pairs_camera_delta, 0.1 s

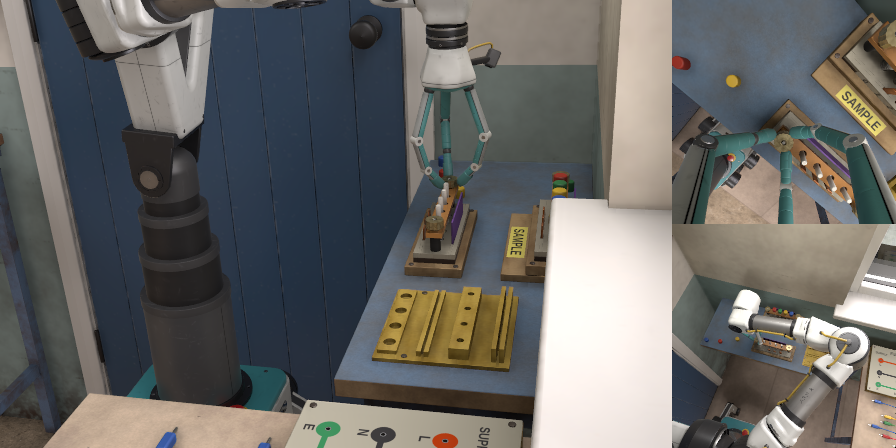R 172 -71 1336, 7 91 41, -2 41 -91, 22, tips 0 -18 200, 16 5 200, -14 11 200. Base. Camera 569, -7 -91 -41

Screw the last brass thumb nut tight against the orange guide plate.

position x=-1 y=-7 z=-3 rotation rx=-0.5 ry=-7.3 rz=-3.2 grip=+6 thumb thumb_x=+0 thumb_y=-4 thumb_z=+0 index index_x=+4 index_y=+5 index_z=+0 middle middle_x=-4 middle_y=+2 middle_z=+0 | base forward=+0 left=+0 turn_left=+0.0
